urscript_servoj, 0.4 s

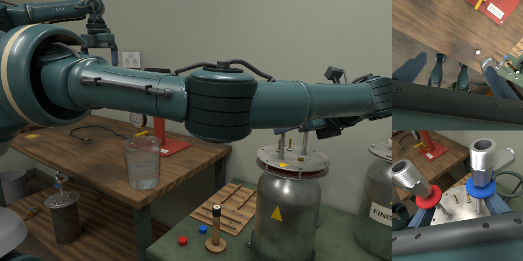R joints 104 104 -105 59 -31 84 -90, 336 -642 1054, 67 57 -48, 65 -76 1, 82. L joints 119 12 -97 72 -63 98 -120, 484 26 1175, 0 0 -100, 0 -100 0, 110. Torso joints 413. Base. Camera -317 -609 1231, 91 31 -29, 32 -95 0
servoj([1.8223, 1.8162, -1.8284, 1.0318, -0.5494, 1.4688, -1.5764]) # right
rq_move(65) # right
servoj([2.0685, 0.2114, -1.6910, 1.2587, -1.1039, 1.7091, -2.0912]) # left
rq_move(0) # left
set_torso([0.413])
set_base([0.000, 0.000, 0.0000])

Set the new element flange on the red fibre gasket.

servoj([1.8222, 1.8168, -1.8385, 1.0312, -0.5386, 1.4646, -1.5856]) # right
rq_move(88) # right
servoj([2.0687, 0.2139, -1.6908, 1.2619, -1.1040, 1.7082, -2.0904]) # left
